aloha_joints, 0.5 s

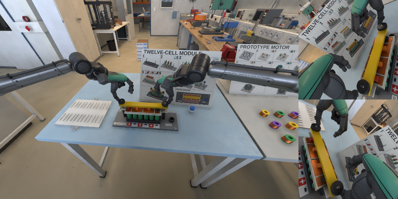R joints 102 41 -95 108 70 -52 34, 525 -13 126, 6 3 -100, 76 65 7, 55, tips 9 13 124, 24 83 125, 6 83 125, -10 40 66, -21 39 59. L joints 93 65 -84 110 85 -52 6, 530 176 126, 5 -4 -100, -76 65 -7, 58, tips 15 -11 124, 24 -83 125, 6 -83 125, -10 -40 66, -21 -39 60. Torso joints 242. Base. Head 6 35. Camera 144 9 451, 74 8 -67, 10 -99 -1
[1.619, 1.134, -1.468, 1.922, 1.479, -0.901, 0.102, 0.60, 0.015, -0.011, 0.124, 0.024, -0.083, 0.125, 0.006, -0.083, 0.125, -0.010, -0.040, 0.066, -0.021, -0.039, 0.060, 1.781, 0.711, -1.656, 1.883, 1.225, -0.902, 0.602, 0.57, 0.009, 0.013, 0.124, 0.024, 0.083, 0.125, 0.006, 0.083, 0.125, -0.010, 0.040, 0.066, -0.021, 0.039, 0.059, 0.242, 0.000, 0.000, 0.000, 0.102, 0.604]

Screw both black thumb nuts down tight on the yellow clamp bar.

[1.639, 1.189, -1.464, 2.090, 1.331, -1.024, 0.407, 0.53, 0.015, -0.013, 0.124, 0.024, -0.077, 0.125, 0.006, -0.078, 0.125, -0.010, -0.040, 0.065, -0.021, -0.039, 0.060, 1.793, 0.756, -1.650, 1.974, 1.236, -0.954, 0.633, 0.60, 0.016, 0.007, 0.124, 0.024, 0.078, 0.125, 0.006, 0.078, 0.125, -0.010, 0.040, 0.066, -0.021, 0.040, 0.058, 0.242, 0.000, 0.000, 0.000, 0.103, 0.602]
